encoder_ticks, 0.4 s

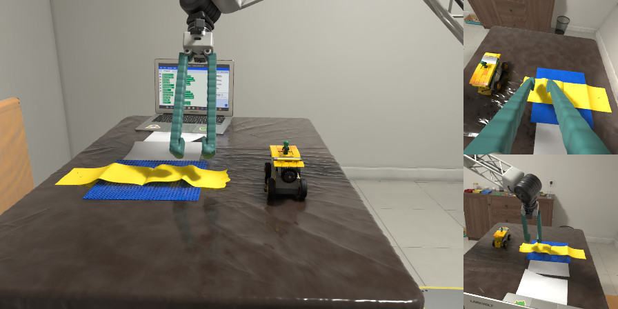R joints 16 40 71 34 82 65, 1010 -28 80, 0 57 -82, 100 0 0, 44. Torso joints 169. Camera 884 867 368, 3 -95 -32, -100 -4 1
2224,2501,2854,2434,2977,2792,44,169

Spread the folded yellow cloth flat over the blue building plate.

2206,2494,2847,2389,2964,2736,44,169
